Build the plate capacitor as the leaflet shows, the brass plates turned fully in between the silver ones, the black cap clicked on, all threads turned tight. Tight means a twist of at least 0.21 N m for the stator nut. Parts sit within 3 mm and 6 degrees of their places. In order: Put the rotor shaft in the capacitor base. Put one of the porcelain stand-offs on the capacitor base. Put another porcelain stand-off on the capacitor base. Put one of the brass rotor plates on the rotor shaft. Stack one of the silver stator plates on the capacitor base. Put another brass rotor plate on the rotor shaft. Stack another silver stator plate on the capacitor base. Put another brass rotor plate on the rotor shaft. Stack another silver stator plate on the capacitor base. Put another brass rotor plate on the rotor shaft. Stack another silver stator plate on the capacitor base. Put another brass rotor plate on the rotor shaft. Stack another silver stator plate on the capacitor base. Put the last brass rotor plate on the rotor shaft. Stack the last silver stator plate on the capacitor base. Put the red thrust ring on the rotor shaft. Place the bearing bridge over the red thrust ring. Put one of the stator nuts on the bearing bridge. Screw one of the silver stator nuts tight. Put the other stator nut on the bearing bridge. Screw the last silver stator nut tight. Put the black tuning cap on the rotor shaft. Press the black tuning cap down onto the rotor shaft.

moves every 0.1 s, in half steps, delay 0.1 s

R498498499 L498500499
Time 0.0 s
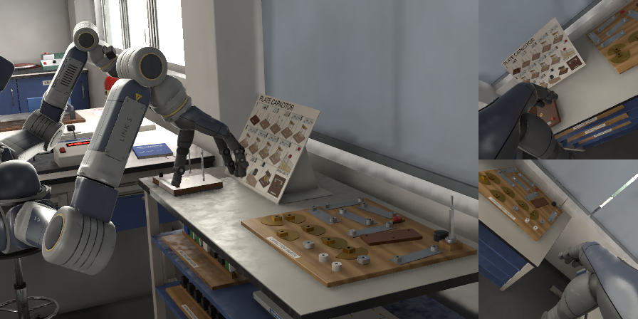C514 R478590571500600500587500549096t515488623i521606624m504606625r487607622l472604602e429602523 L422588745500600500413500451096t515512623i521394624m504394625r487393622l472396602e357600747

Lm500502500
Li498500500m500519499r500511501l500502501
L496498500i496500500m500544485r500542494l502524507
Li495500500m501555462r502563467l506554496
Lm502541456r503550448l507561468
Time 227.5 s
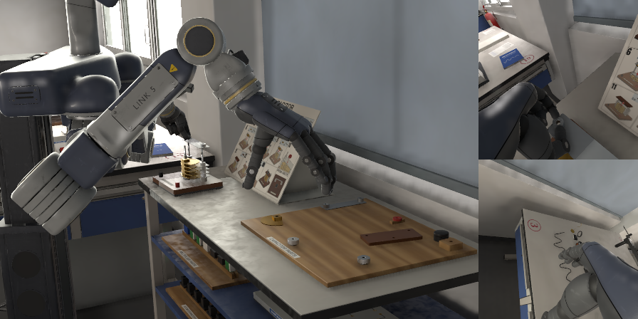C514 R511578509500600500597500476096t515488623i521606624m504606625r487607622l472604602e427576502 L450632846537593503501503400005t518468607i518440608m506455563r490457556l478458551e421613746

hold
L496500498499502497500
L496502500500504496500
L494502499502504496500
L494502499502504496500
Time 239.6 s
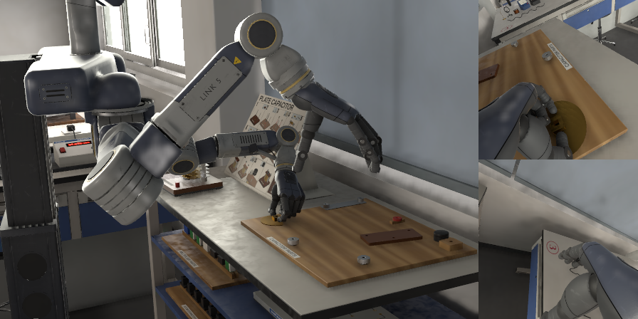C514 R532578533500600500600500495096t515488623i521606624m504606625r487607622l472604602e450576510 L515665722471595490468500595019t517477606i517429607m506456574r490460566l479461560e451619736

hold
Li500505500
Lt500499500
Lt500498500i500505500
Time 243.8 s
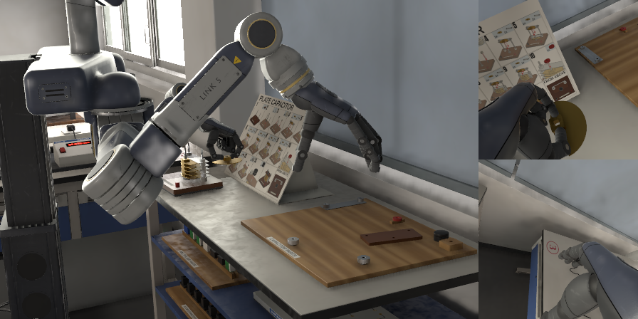C514 R532578533500600500600500495096t515488623i521606624m504606625r487607622l472604602e450576510 L482634774511595471407500464009t518470607i518437608m507455562r490457556l478459551e408630736

L469490541500464500500
L471490542500464500500
L471490542500464500500
L470490539500462500500
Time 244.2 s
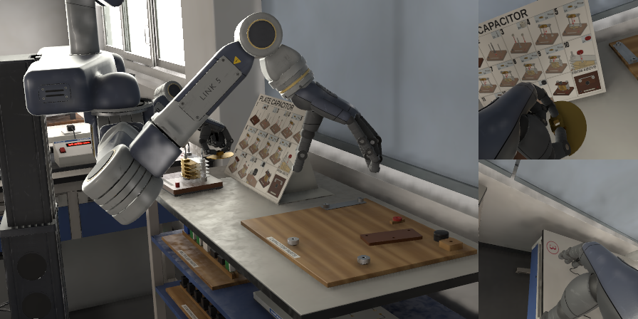C514 R532578533500600500600500495096t515488623i521606624m504606625r487607622l472604602e450576510 L476631784519595475420500440009t518470607i518437608m507455562r490457556l478459551e406631735

L470492539502462501500
L470492539502464501500
L470494539500464500500
L471494542500462500500
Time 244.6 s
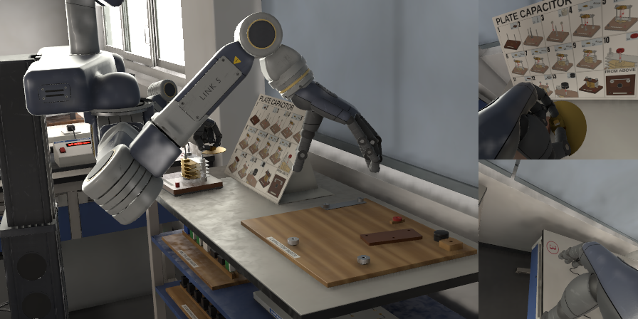C514 R532578533500600500600500495096t515488623i521606624m504606625r487607622l472604602e450576510 L470630793525595482440500420009t518470607i518437608m507455562r490457556l478459551e405631735

L471494542500462500500
L472494540500464500500e496494505
L470494539500464500500e495494507
L470494539502462501500e499494506
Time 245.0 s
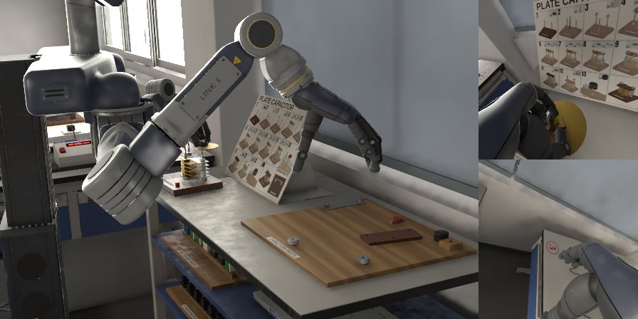C514 R532578533500600500600500495096t515488623i521606624m504606625r487607622l472604602e450576510 L464629802530595489465500406009t518470607i518437608m507455562r490457556l478459551e405630735

L472494540502462501500
L473496538500464500500
L472496540500464500500
L473496536500462500500
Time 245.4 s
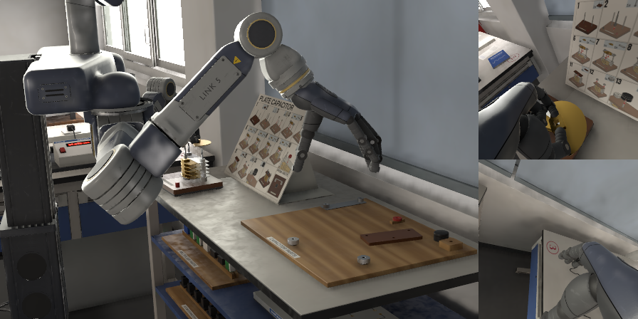C514 R532578533500600500600500495096t515488623i521606624m504606625r487607622l472604602e450576510 L458628812531595498493500400009t518470607i518437608m507455562r490457556l478459551e405629737

L478496532500462500500
L480498526500462500500
L482498521502464501500
L484498521501466503500
